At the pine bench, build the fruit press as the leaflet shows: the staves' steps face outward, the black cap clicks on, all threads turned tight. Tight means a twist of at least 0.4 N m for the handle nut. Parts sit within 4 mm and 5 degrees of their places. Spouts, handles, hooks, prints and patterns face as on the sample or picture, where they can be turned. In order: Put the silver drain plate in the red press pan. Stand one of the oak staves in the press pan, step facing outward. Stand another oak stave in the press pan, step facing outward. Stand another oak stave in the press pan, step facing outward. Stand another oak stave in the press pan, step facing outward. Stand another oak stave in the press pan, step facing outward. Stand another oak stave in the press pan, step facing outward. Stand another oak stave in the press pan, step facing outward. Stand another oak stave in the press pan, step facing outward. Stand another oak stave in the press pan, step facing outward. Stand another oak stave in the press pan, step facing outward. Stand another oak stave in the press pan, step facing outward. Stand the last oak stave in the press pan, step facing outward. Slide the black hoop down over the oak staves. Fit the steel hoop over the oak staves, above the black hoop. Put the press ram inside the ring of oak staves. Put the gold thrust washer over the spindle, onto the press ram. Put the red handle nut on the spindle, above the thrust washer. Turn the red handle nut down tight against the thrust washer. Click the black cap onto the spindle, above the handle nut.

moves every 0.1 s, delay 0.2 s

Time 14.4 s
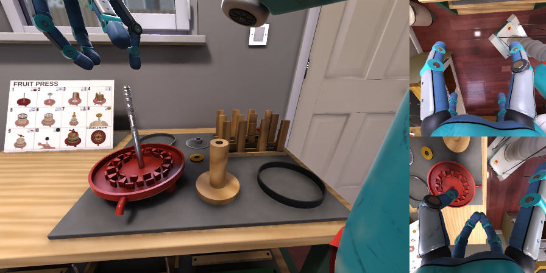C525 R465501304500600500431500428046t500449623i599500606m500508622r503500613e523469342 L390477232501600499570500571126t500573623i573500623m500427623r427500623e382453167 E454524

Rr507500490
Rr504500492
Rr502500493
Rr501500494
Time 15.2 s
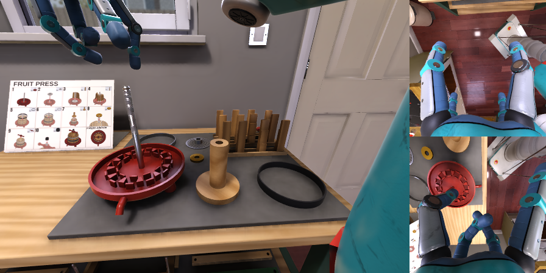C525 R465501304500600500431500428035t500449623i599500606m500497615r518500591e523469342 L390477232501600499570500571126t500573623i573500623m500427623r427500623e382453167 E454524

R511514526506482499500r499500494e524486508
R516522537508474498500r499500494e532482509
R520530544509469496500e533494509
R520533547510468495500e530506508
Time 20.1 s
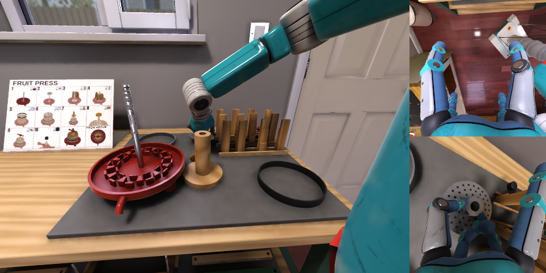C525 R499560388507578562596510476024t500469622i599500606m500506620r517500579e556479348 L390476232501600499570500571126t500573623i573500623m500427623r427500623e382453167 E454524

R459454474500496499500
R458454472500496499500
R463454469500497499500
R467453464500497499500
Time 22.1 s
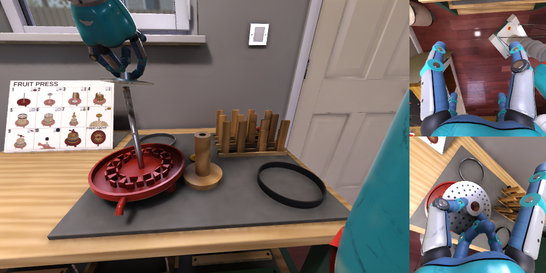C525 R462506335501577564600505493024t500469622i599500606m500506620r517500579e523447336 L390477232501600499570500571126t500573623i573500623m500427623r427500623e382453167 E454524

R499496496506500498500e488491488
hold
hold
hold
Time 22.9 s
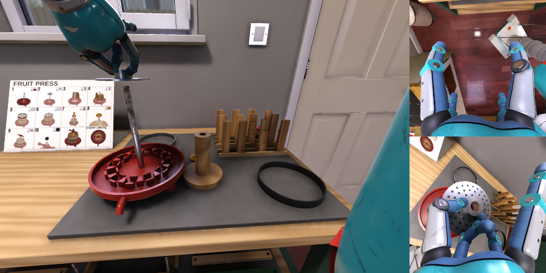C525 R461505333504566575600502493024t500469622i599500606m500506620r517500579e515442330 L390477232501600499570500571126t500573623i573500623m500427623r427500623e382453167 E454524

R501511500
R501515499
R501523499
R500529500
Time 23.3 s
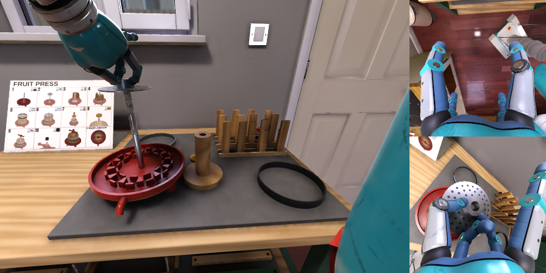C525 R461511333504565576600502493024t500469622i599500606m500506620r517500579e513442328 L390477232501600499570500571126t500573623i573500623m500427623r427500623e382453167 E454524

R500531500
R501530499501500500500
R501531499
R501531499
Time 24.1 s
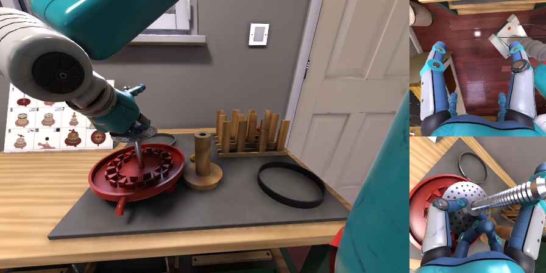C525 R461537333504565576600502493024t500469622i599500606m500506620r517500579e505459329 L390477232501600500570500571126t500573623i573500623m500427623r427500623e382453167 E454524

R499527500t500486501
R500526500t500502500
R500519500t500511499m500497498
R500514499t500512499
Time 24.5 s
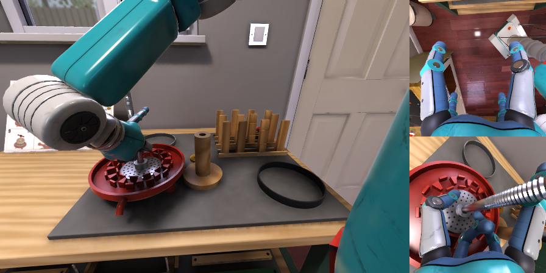C525 R461551333504565576600502493034t500449624i600500605m500497615r517500579e502470328 L390477232501600500570500571126t500573623i573500623m500427623r427500623e382453167 E454524

R500511499
R500508500t500504500m500497498
R501504500
Rt500501500
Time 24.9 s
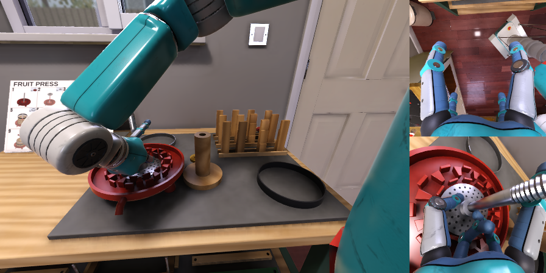C525 R461559333504565576600502493023t500460623i600500605m500496614r517500579e501475327 L390477232501600500570500571126t500573623i573500623m500427623r427500623e382453167 E454524

R500502499
hold
Rt500501499
Rt500504498
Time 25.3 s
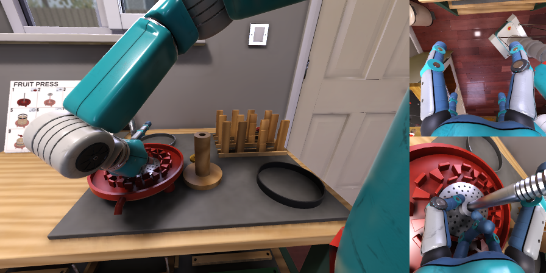C525 R461560334504564577600502493019t500461623i600500605m500494612r517500579e500476327 L390477232501600500570500571126t500573623i573500623m500427623r427500623e382453167 E454524

Rt500493496m500508507
Rt500491497m500512509
Rt500491497m500513509
Rm500514509
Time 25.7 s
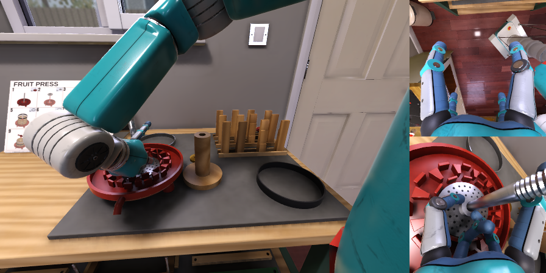C525 R461560334504564576600502493019t500461622i600500605m500493612r517500579e500476327 L390477232501600500570500571126t500573623i573500623m500427623r427500623e382453167 E454524

Rm500514509
hold
Rm500514509
hold
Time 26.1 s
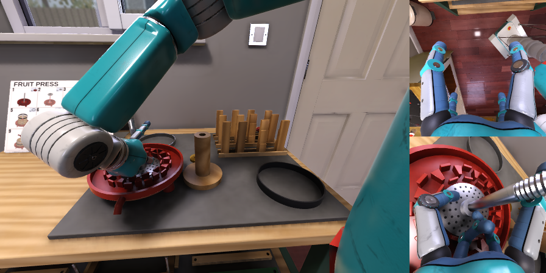C525 R461559333503564577600503493030t500452619i600500605m500496614r517500579e500476327 L390477232501600500570500571126t500573623i573500623m500427623r427500623e382453167 E454524

hold
hold
R503492497m500513508
R503481494
R501479486m500508505
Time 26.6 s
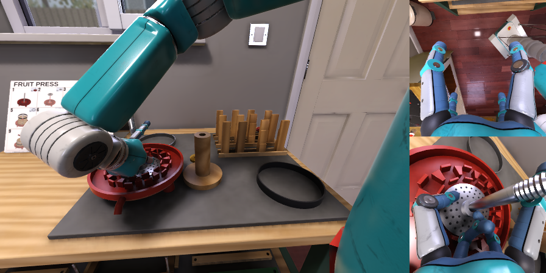C525 R461559333503564577600503493032t500452619i600500605m500497614r517500579e500476327 L390477232501600500570500571126t500573623i573500623m500427623r427500623e382453167 E454524

R500484477m500500502e492491492
R502486475497500500500m500496500e493489493
R506485478493501500500m500494498e503488503
R515483491485501501500e524483520
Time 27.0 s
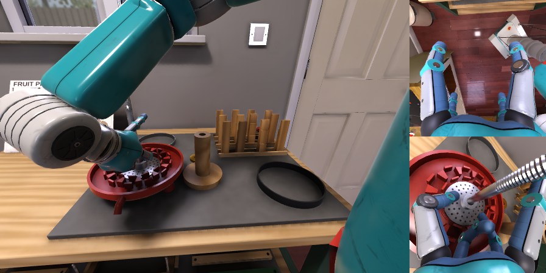C525 R461552328504565576600502493044t500452619i600500605m500510623r517500579e499471326 L390477232501600499570500571126t500573623i573500623m500427623r427500623e382453167 E454524

R521483502479500501500e540478530
R516488504484500501500
hold
hold
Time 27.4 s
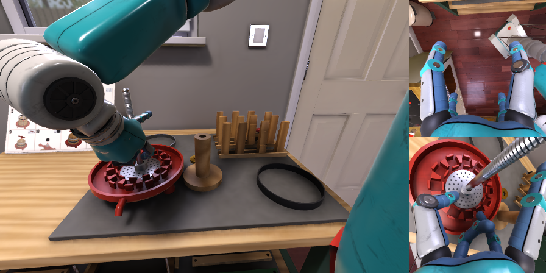C525 R466547323503579561600501492039t500452619i600500605m500504621r517500579e508464332 L390477232501600500570500571126t500573623i573500623m500427623r427500623e382453167 E454524

hold
Rr500500501
Rt500497502i499500501m500509504r496500514
Rt500488505i498500502m500532509r461500544
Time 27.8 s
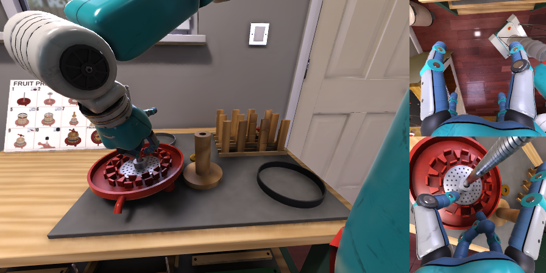C525 R468545323503582557600501492039t500452619i600500605m500504621r517500579e511462334 L390477232501600500570500571126t500573623i573500623m500427623r427500623e382453167 E454524

Rt500481505i497500503m500555506r419500544
Rt500483503m500560499r392500516
Rt500486500i498500502m500544494
hold
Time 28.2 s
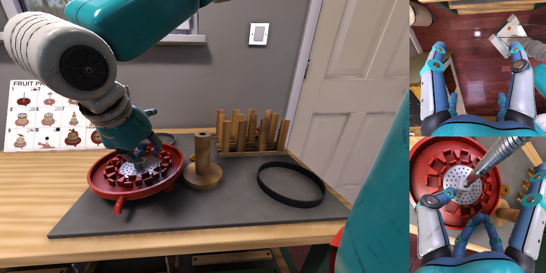C525 R468545323503582557600501492074t500441624i598500606m500528629r492500618e511462334 L390477232501600499570500571126t500573623i573500623m500427623r427500623e382453167 E454524

Rt500496499m500510496
Rr493500494
R502497499t500504499m500498499
R506486498500502500500t500512500m500489500
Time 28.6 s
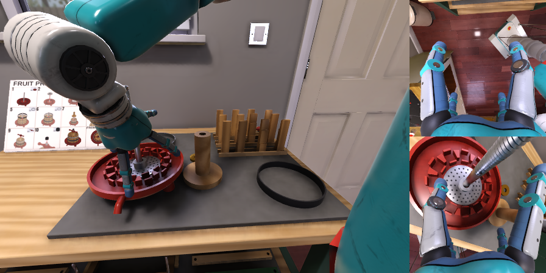C525 R468545323503582557600501492126t500427624i597500608m500571624r407500612e511462334 L390477232501600499570500571126t500573623i573500623m500427623r427500623e382453167 E454524

R512476497500507499500t500512500m500489500
R516478495500516497500t500511500m500489500
R518484495501526496500t500507499m500490499
R519487495502532495500t500506500m500490500
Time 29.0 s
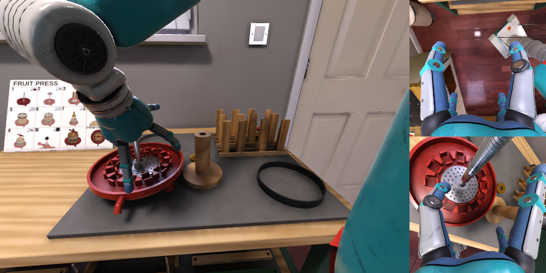C525 R470540322507582557599501488113t500437624i597500608m500563624r406500610e513459335 L390477232501600499570500571126t500573623i573500623m500427623r427500623e382453167 E454524

R522487494502535494500t500505500m500489500e494495495
R526486493503536494500t500505500m500488500e497488495
R529485493504536494500t500506500m500489500e500484495
R530485494505535494500t500508500m500489500e505484498
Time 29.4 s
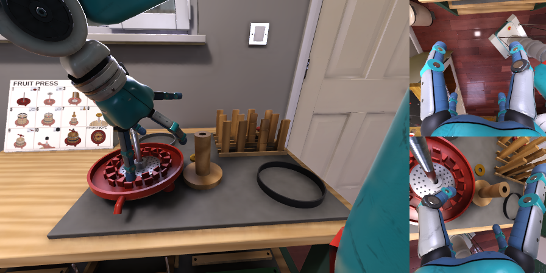C525 R480534320537579548584495445093t500445623i597500608m500552623r406500610e511457333 L390477232501600499570500571126t500573623i573500623m500427623r427500623e382453167 E454524

R530485494506535495500t500508500m500488500e510489503
R530485494507536495500t500508500m500488500e516493508
R531485494507536495500t500507500m500488500e520495510
R531485494508535495500t500511500m500488500e524492510
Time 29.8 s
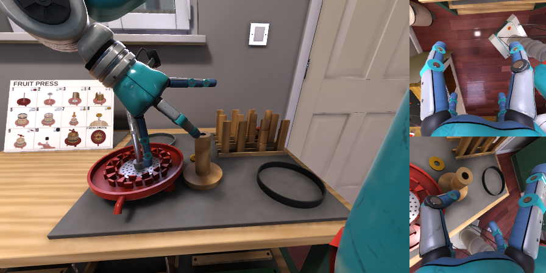C525 R493528317564572526543495410072t500453623i597500608m500539624r406500610e513451333 L390477232501600499570500571126t500573623i573500623m500427623r427500623e382453167 E454524

R531485494509535495500t500512500m500494500e528491510
R529485496509534495500t500512500m500495500e532490510
R528485500510534495500t500510500e536489509
R524485504511535495500t500508498i499500501m500485495r499500499
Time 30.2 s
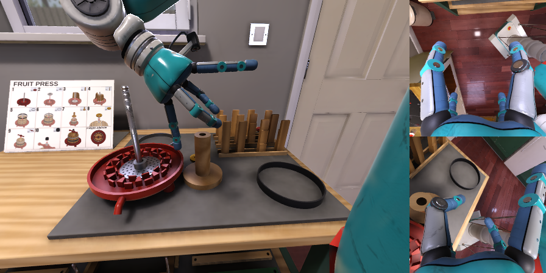C525 R507522314575565496490506401048t500465623i597500608m500527624r406500610e524447337 L390477232501600499570500571126t500573623i573500623m500427623r427500623e382453167 E454524

R520485507511534494500t500503500i499500500m500499500r498500498
R517484511510533491500t500507498m500491497r499500499
R514485516509533489500t500501501m500506502r497500497
R509485520509533488500i502500498
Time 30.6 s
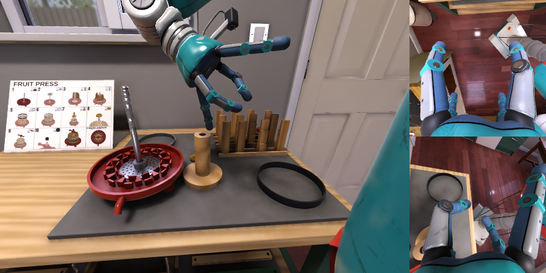C525 R517515315571563467443524421030t500475622i596500609m500518622r406500611e540443340 L390477232501600499570500571126t500573623i573500623m500427623r427500623e382453167 E454524

R506485523510533488500i502500498
R504485526512532489500i502500498
R502485529514531490500m500501500e521500500
R500484531515531490500i502500498e521500499
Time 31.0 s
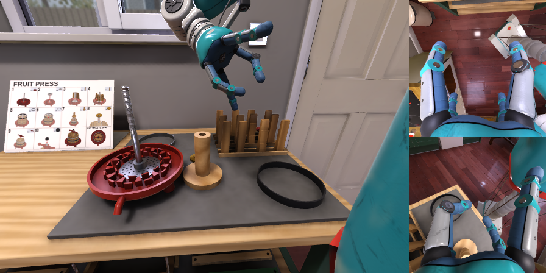C525 R521509323558558443419545463033t500476623i593500612m500523623r406500611e552442341 L390477232501600499570500571126t500573623i573500623m500427623r427500623e382453167 E454524

R500484531517531491500i504500496e519499498
R500484529519529492500i505500496e519498497
R500484529521529492500e520497496
R499484529522528493500
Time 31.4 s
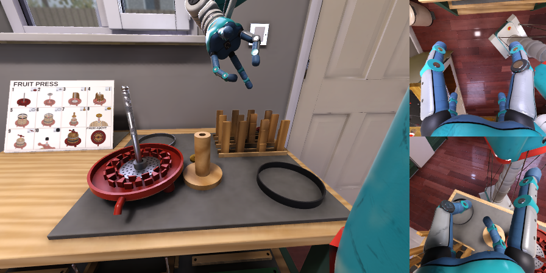C525 R521503336537566434421560515034t500476623i591500613m500524623r406500611e562441341 L390477232501600499570500571126t500573623i573500623m500427623r427500623e382453167 E454524

R499484529523527494500
R499486527525526495500
R499489524527525496500e517495493
R500494521528523496500
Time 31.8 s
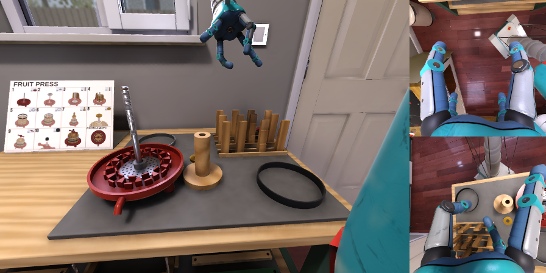C525 R520497350519583447444553564034t500476623i596500609m500524623r406500611e569439338 L390477232501600499570500571126t500573623i573500623m500427623r427500623e382453167 E454524

R500500519527521496500
R499509518522516497500
R499520516515511498500
R500539512510508499500e500513507
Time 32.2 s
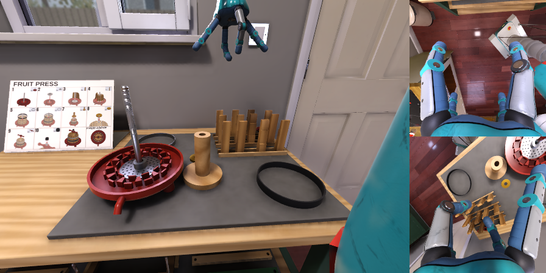C525 R519495361511597480475522594034t500476623i596500609m500524623r406500611e576436335 L390477232501600499570500571126t500573623i573500623m500427623r427500623e382453167 E454524

R500555507506506499500
R500562502505506499500
R500563500505505500500
R500553499504504500500
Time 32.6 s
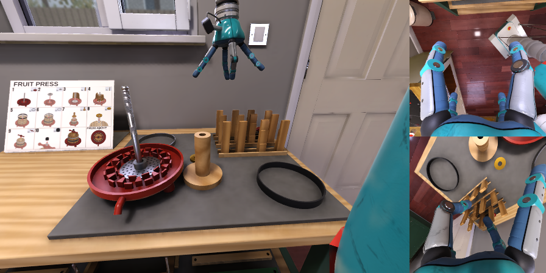C525 R518512366512599496488506599034t500476623i596500609m500524623r406500611e576441337 L390477232501600500570500571126t500573623i573500623m500427623r427500623e382453167 E454524

R501539499
R501520499501501500500
R501505500
hold
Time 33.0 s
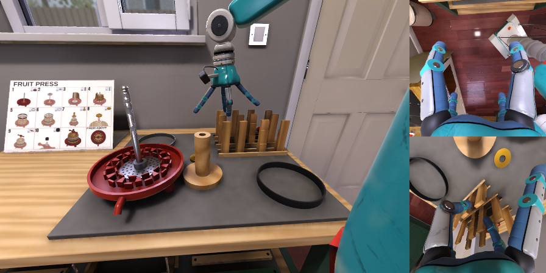C525 R518535366512599500494501600034t500476623i596500609m500524623r406500611e571447341 L390477232501600499570500571126t500573623i573500623m500427623r427500623e382453167 E454524

hold
R500506501500498500500
R501513501500496500500
R501515501
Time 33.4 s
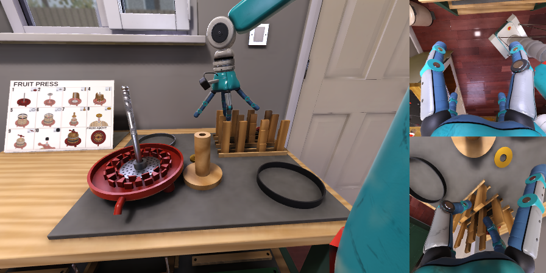C525 R518537366512599501494500600034t500476623i596500609m500524623r406500611e571448342 L390477232501600500570500571126t500573623i573500623m500427623r427500623e382453167 E454524

R501513500501499500500
R500507500
hold
hold
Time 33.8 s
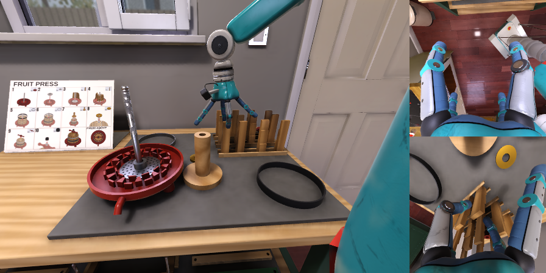C525 R519544367512599501491500600034t500476623i596500609m500524623r406500611e569451343 L390477232501600499570500571126t500573623i573500623m500427623r427500623e382453167 E454524

hold
Rt500505500m500495500r498500498
hold
R501499499t500506500m500495500
Rt500506500m500494500
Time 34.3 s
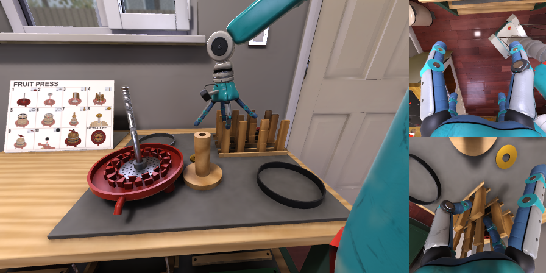C525 R519544367512599502491500600030t500478623i596500609m500522623r406500611e568451343 L390477232501600499570500571126t500573623i573500623m500427623r427500623e382453167 E454524

Rt500505500m500495500
Rt500505500m500495500
Rt500506500m500494500
Rt500505500m500494500
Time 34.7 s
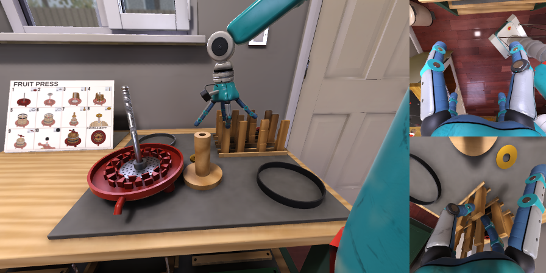C525 R519544367512599502491500600018t500485623i596500609m500516623r407500611e568451343 L390477232501600499570500571126t500573623i573500623m500427623r427500623e382453167 E454524

Rt500506500m500494500
Rm500498499
Rt500509495i499500501m500487493r498500498
Rt500516489i497500503m500476483r501500500
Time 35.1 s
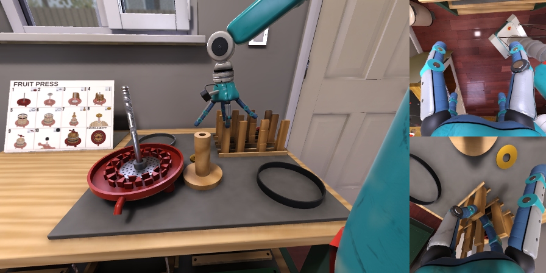C525 R519544367512599502491500600009t500490624i596500609m500512624r407500611e569451343 L390477232501600499570500571126t500573623i573500623m500427623r427500623e382453167 E454524

Rt500521484i494500505m500468475r503500503
Rt500520485i493500505r505500504
R500491499i494500505r504500503
R500479499i495500504m500469476r504500503
